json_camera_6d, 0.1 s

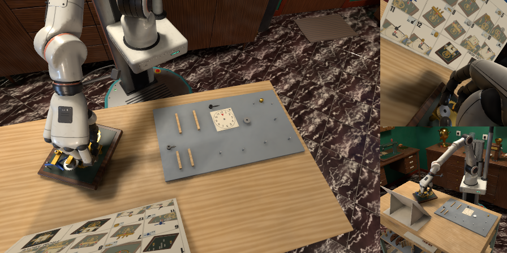R -290 66 635, -5 49 87, -4 87 -49, 5, tips 16 47 154, 31 84 156, 9 63 101, -14 59 90, -30 58 82. Base. Camera 661, 5 -49 -87
{"arm": {"position": [-0.290, 0.066, 0.635], "rotation": [0.998, 0.057, 0.025, -0.038, 0.870, -0.491], "gripper": 0.005, "thumb": [0.016, 0.047, 0.154], "index": [0.031, 0.084, 0.156], "middle": [0.009, 0.063, 0.101], "ring": [-0.014, 0.059, 0.090], "little": [-0.030, 0.058, 0.082]}, "base": [0.000, 0.000, 0.000]}

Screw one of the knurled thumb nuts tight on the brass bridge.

{"arm": {"position": [-0.290, 0.065, 0.634], "rotation": [0.998, 0.059, 0.023, -0.040, 0.870, -0.491], "gripper": 0.000, "thumb": [0.025, 0.049, 0.153], "index": [0.026, 0.082, 0.155], "middle": [0.009, 0.063, 0.101], "ring": [-0.014, 0.059, 0.090], "little": [-0.030, 0.058, 0.081]}, "base": [0.000, 0.000, 0.000]}
